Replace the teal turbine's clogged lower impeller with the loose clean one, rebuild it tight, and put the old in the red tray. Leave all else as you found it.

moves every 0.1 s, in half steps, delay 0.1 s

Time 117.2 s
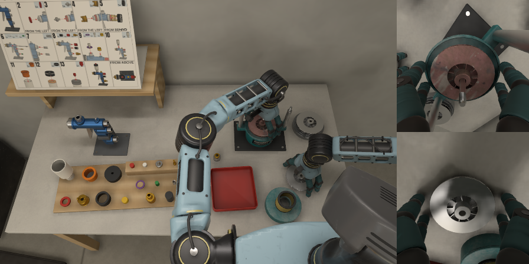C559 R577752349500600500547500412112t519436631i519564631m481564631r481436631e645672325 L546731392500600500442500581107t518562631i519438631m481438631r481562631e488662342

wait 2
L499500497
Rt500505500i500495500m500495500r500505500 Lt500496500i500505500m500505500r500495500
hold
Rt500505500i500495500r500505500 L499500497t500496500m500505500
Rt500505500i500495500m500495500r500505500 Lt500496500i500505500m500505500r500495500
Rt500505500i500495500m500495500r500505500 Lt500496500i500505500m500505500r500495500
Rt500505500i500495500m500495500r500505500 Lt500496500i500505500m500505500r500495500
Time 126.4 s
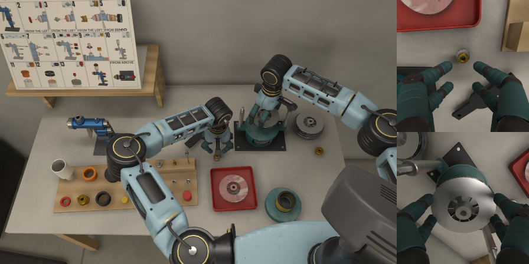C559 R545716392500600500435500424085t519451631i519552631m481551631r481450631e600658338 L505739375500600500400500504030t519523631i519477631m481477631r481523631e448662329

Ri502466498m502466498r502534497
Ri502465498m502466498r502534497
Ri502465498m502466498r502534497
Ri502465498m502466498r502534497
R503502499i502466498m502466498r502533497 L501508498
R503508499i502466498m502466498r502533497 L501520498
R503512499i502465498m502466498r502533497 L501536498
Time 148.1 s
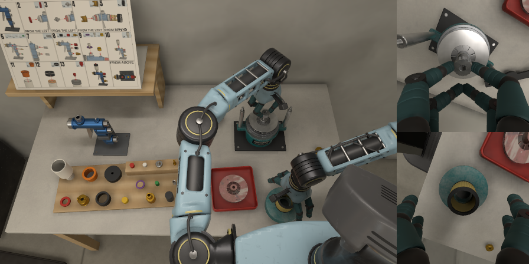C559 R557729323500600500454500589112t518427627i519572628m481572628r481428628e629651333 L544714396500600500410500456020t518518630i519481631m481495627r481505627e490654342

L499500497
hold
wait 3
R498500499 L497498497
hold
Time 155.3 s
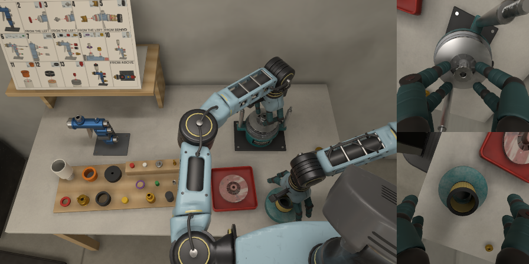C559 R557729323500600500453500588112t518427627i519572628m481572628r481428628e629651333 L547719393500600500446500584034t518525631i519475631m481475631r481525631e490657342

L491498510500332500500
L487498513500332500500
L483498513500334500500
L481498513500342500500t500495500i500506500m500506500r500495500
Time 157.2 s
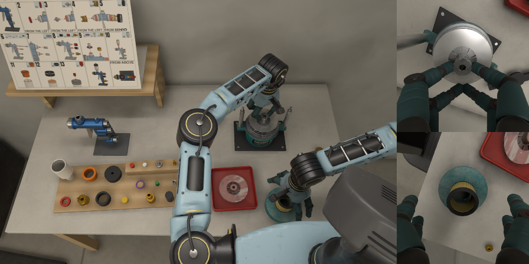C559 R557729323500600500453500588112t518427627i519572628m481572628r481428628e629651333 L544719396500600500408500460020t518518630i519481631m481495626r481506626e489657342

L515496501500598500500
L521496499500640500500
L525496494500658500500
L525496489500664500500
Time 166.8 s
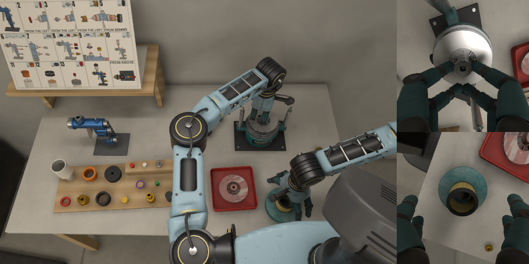C559 R557729324500600500453500588112t518427627i519572628m481572628r481428628e629651333 L542719393500600500475500403025t519520631i519479631m481493627r481507627e485660342

L511498487500334500500t500504500i500497500m500486503r500514503
L508498488500332500500m500488503r500512503
L508498490500332500500m500492502r500508502
L508498490500332500500
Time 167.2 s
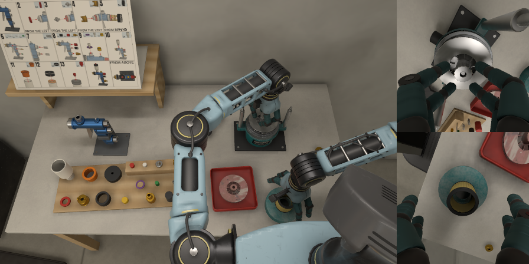C559 R557729323500600500453500588112t518427627i519572628m481572628r481428628e629651333 L544719391500600500566500425035t519525631i519474631m481479630r481521630e485659342

L509498492500334500500r500503501
L510498495500334500500
L511500499500334500500
L510500501500332500500
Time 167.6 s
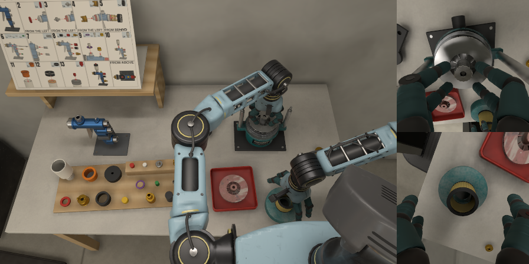C559 R557729323500600500453500588112t518427627i519572628m481572628r481428628e629651333 L546719390500600500600500504034t519525631i519475631m481476631r481524631e486659342

L509500503500332500500
L507498504500332500500
L506498506500332500500
L503498509500332500500
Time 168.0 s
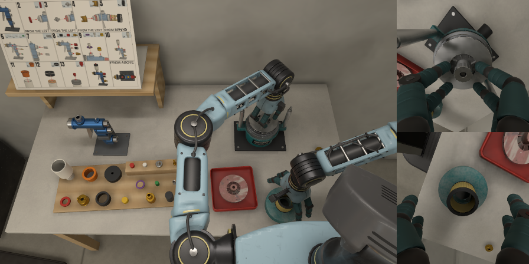C559 R557729323500600500453500588112t518427627i519572628m481572628r481428628e629651333 L547719391500600500560500580034t519525631i519475631m481476631r481525631e488659342

L501498509499332502500
L499498508499334502500
L496498507500334500500e512494502
L494500506500334500500e508492501
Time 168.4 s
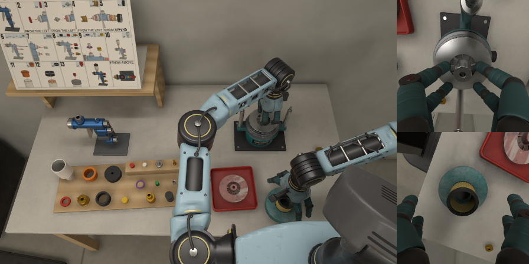C559 R557729323500600500453500588112t518427627i519572628m481572628r481428628e629651333 L548719393500600500476500597034t519525631i519475631m481476631r481525631e490658342

L491500508500332500500
L489498509500332500500
L487498513500332500500
L483498513500334500500
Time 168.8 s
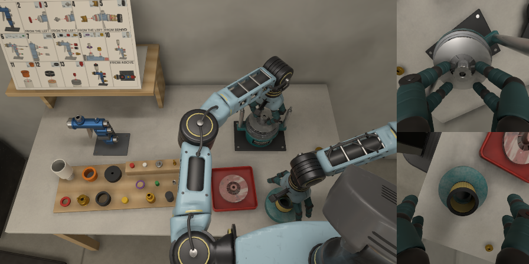C559 R557729323500600500453500588112t518427627i519572628m481572628r481428628e629651333 L546719394500600500410500543034t519525631i519475631m481476631r481525631e490657342

L481498513500342500500t500495500i500505500m500505500r500494500
L485498508500382500500i500504500m500503500r500497500
L489498503500430500500t500495499i500508498m500508498r500491498
Lt500496500i500503500m500503500r500496500
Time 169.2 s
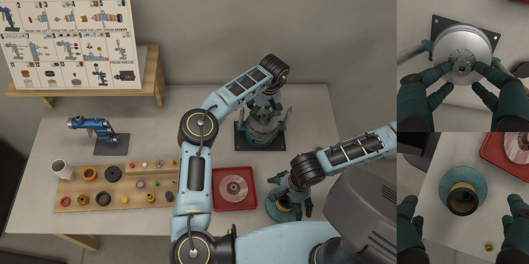C559 R557729323500600500453500588112t518427627i519572628m481572628r481428628e629651333 L544719396500600500405500467027t519521631i519478631m481479631r481521631e490657342

Lt500501500i500499500m500503500r500496500
L499500497m500502502r500497501
Lm500503501r500497500
Lm500504500r500497500
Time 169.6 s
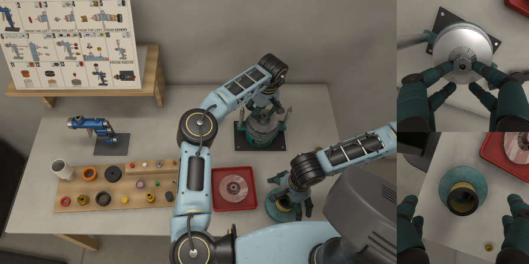C559 R557729323500600500453500588112t518427627i519572628m481572628r481428628e629651333 L544719397500600500408500460027t519521631i519478631m481482630r481517631e490657342

Lt500494499i500508498m500507497r500492497
Lt500487496i500520494m500517492r500482492
Lt500499501i500500501m500500501r500500501
Lt500495499i500508498m500505499r500495499
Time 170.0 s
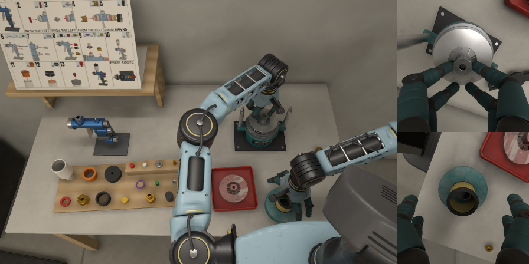C559 R557729323500600500453500588112t518427627i519572628m481572628r481428628e629651333 L544719397500600500408500460022t519519630i519480630m481492627r481506627e490657342

Lt500488496i500519493m500512495r500489495
Lt500482492i500527487m500522488r500479488
Lm500519489
Lt500481492i500528487m500520488r500480488
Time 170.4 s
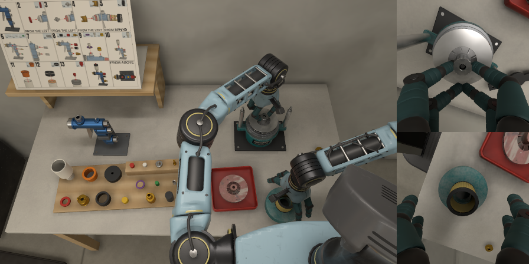C559 R557729323500600500453500588112t518427627i519572628m481572628r481428628e629651333 L544719397500600500408500460021t519518630i519481630m481494628r481505628e490657342

hold
hold
L507498498500548500500
L515496501500598500500
L521498499500640500500
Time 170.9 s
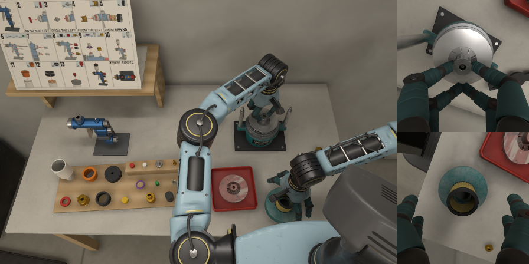C559 R557729323500600500453500588112t518427627i519572628m481572628r481428628e629651333 L544719397500600500407500463021t519518630i519481630m481494628r481505628e490657342

L525498494500658500500
L525498489500664500500
L523498482502666501500
L518498478502668501500
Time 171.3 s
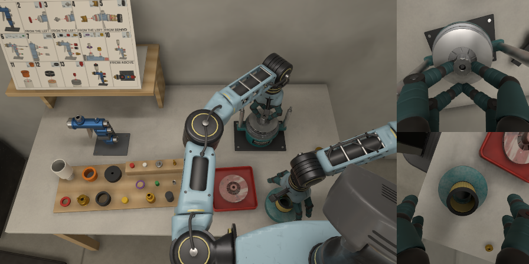C559 R557729324500600500453500588112t518427627i519572628m481572628r481428628e629651333 L548720396500600500412500548021t519518630i519481630m481494628r481505628e494658342

L514498475500668500500
L508498471500668500500
L502498469500668500500
L495498469500668500500
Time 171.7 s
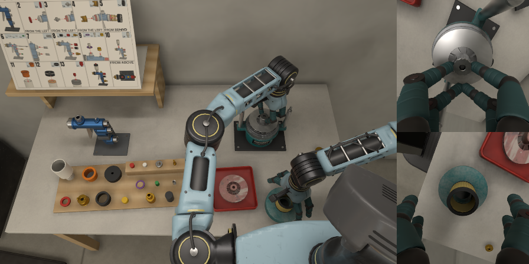C559 R557729323500600500453500588112t518427627i519572628m481572628r481428628e629651333 L550720394500600500471500596021t519518630i519481630m481494628r481505628e493658342

L490498472500668500500
L483498473500666500500
L480498477500666500500
L475498481500666500500
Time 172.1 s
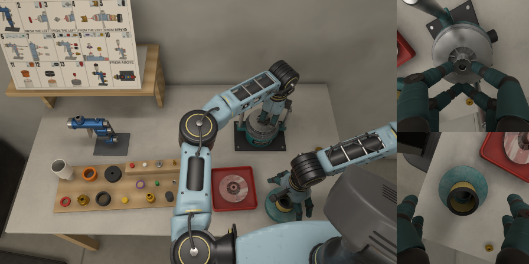C559 R557729323500600500453500589112t518427627i519572628m481572628r481428628e629651333 L550720389500600500565500576021t519518630i519481630m481494628r481505628e488658342

L473498487500668500500
L470498494500668500500
L471498499500668500500
L471498505500666500500
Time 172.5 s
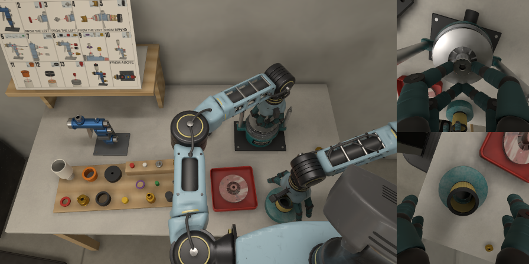C559 R557729323500600500453500588112t518427627i519572628m481572628r481428628e629651333 L546720387500600500600500509021t519518630i519481630m481494628r481505628e484659342

L473498510500666500500
L478498516500666500500
L480498521500668500500
L486498523500668500500
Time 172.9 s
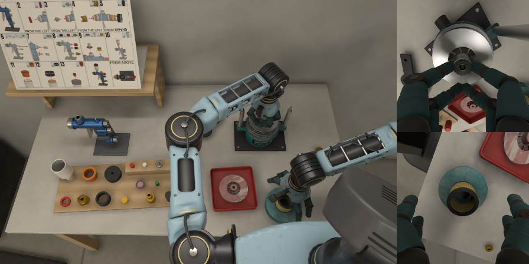C559 R557729323500600500453500588112t518427627i519572628m481572628r481428628e629651333 L542720389500600500562500421021t519518630i519481630m481494628r481505628e482660342

L492498525501668498500
L500498525501668498500
L505498523501650498500t500486495i500522491m500515492r500485492
L508498509502568501500t500495499i500508498m500505498r500495498
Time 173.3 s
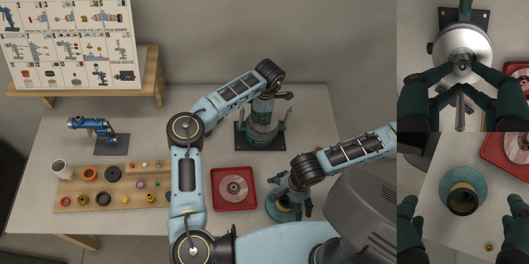C559 R557729323500600500453500588112t518427627i519572628m481572628r481428628e629651333 L541720393500600500478500402021t519518630i519481630m481494628r481505628e484660342

L509498492502474501500t500501500i500499500m500499500r500501500
L512498483500394500500t500503500i500497500m500497500r500503500
Re498502499 L515498480500354500500t500504500i500495500m500495500r500505500e502492501
L514498484500338500500t500507500i500492500m500487501r500514501
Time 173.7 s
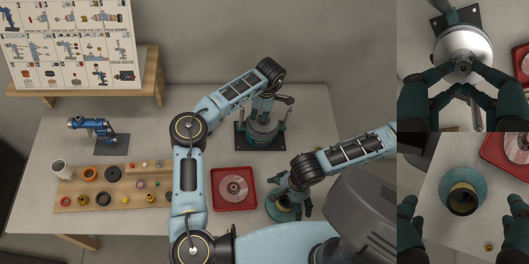C559 R557729323500600500453500588112t518427627i519572628m481572628r481428628e629651333 L542720393500600500486500401026t519521631i519479631m481492628r481507628e485660342

L511498485500334500500t500505500i500496500m500486502r500515502
L508498488500334500500t500501500i500499500m500488502r500513502
L506498489500332500500m500492501
L507500492500332500500m500496501r500505501
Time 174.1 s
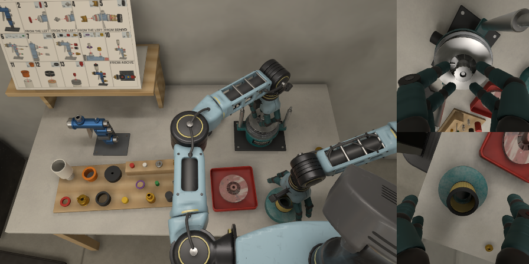C559 R557729323500600500453500588112t518427627i519572628m481572628r481428628e629651333 L544720391500600500566500425035t519526631i519474631m481479630r481521630e485659342

L509500492500332500500
L510500495500334500500
L511498497500334500500m500499500
L510498501500334500500
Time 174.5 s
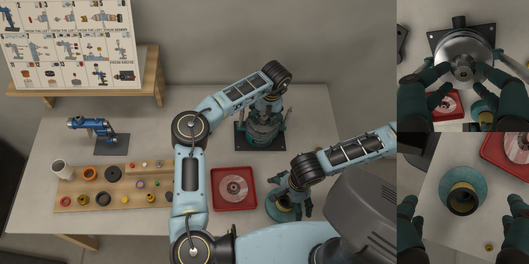C559 R557729323500600500453500588112t518427627i519572628m481572628r481428628e629651333 L545720390500600500600500493034t519525631i519475631m481476631r481525631e486659342

L509498503500332500500
L507498504500332500500
L506498506500332500500
L504498508500332500500
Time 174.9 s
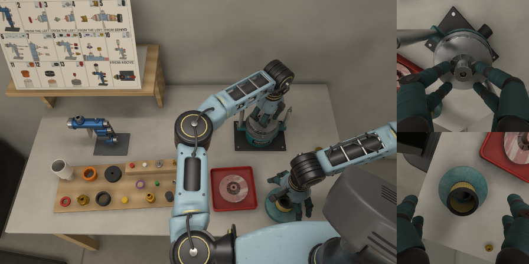C559 R557729323500600500453500588112t518427627i519572628m481572628r481428628e629651333 L547720391500600500568500573033t519525631i519475631m481475631r481525631e488659342

L501500509500332500500
L499500508500334500500
L497500509500334500500e515492501
L496498511500334500500
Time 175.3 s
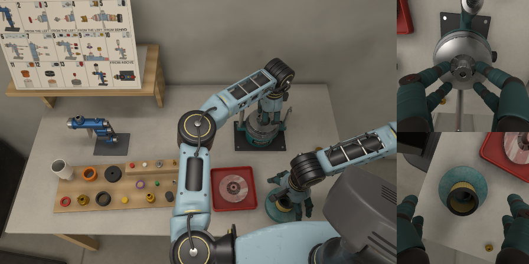C559 R557729323500600500453500588112t518427627i519572628m481572628r481428628e629651333 L548720393500600500476500597033t519525631i519475631m481475631r481525631e490658342

L495498515500332500500
L492496518500332500500
L487498519500340500500t500495500i500505500m500505500r500495500
L489498513500382500500t500498500i500502500m500502500r500498500
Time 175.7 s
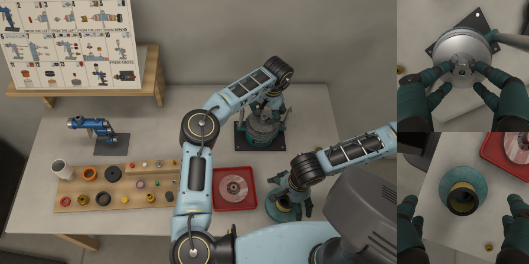C559 R557729323500600500453500588112t518427627i519572628m481572628r481428628e629651333 L547720395500600500409500543033t519525631i519475631m481475631r481525631e492657342

L491500508500430500500t500493498i500511497m500512497r500488497
Lt500496500i500504500m500504500r500495500
Li500500501m500504501
L499498497t500502501i500497501m500502501r500498501
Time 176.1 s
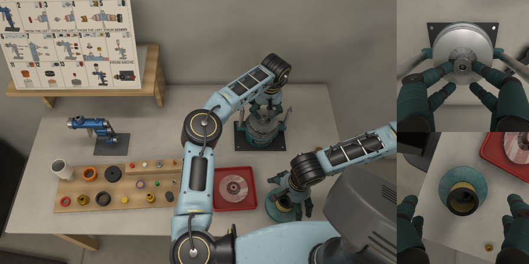C559 R557729323500600500453500588112t518427627i519572628m481572628r481428628e629651333 L546720397500600500400500504024t519520630i519480630m481483630r481517630e492657342

Lm500503501r500497501
Lt500495499i500508498m500506498r500494498
Lt500487495i500520493m500516493r500484493
Lt500480492i500529487m500525487r500476487
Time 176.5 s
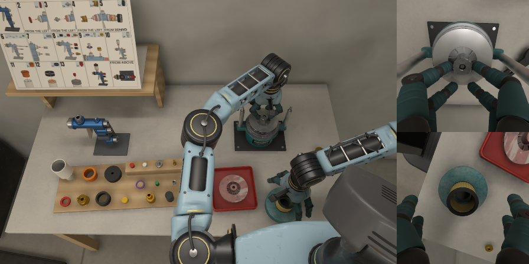C559 R557729323500600500453500588112t518427627i519572628m481572628r481428628e629651333 L546720397500600500400500503026t519520631i519478631m481485631r481515631e492657342

Li500528487r500479488
Lt499481492i500528487r500484491
hold
hold
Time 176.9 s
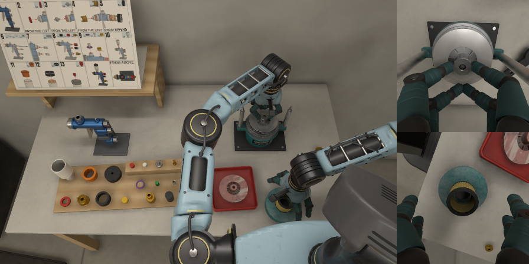C559 R557729324500600500453500588112t518427627i519572628m481572628r481428628e629651333 L546720397500600500400500503020t519518630i519481630m481495627r481505626e492657342

L508498496500548500500t500474487i500538478m500524483r500476483
L515498494500596500500t500473486i500540475m500526481r500474481
L520498490500636500500t500473486m500527481r500473481
L520498483500652500500
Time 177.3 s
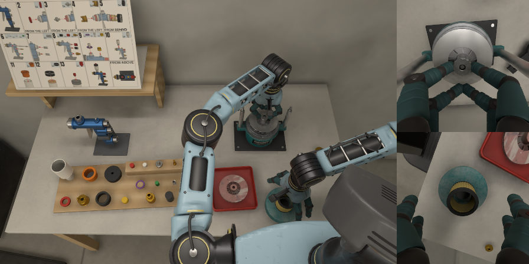C559 R557729323500600500453500589112t518427627i519572628m481572628r481428628e629651333 L547720397500600500404500529020t518517630i519481630m481495626r481505626e493658342

L518498478500658500500
L514498475500662500500
L509498473500662500500
L503496472500662500500
